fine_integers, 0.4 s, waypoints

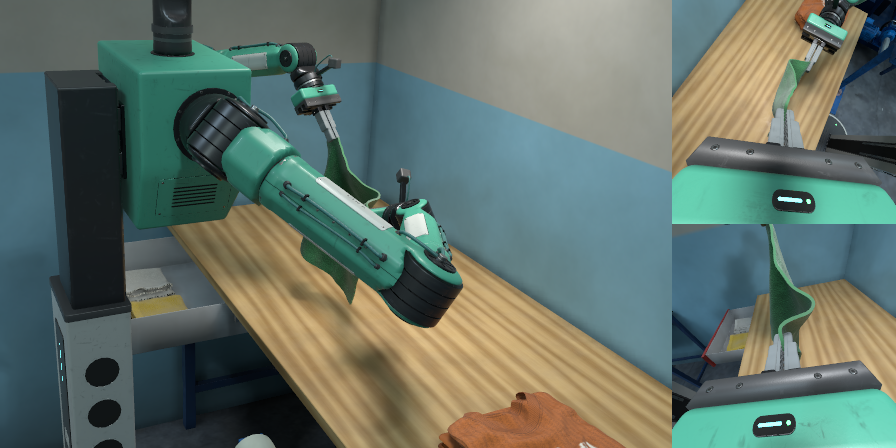R 472 -59 1085, 2 95 -30, 100 -2 1, 3. L 474 129 1216, 18 -60 -77, -96 -29 0, 3. Base. Camera -367 -1408 1696, 46 81 -37, 88 -47 6
47164,-5852,108498,-14416,-14209,-10711,271,47420,12903,121612,21151,-15691,7540,265,0,0,0

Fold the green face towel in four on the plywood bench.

46177,-8489,111126,-15771,-15834,-9147,0,46330,12757,120115,19705,-16815,7148,48,-12,0,-2
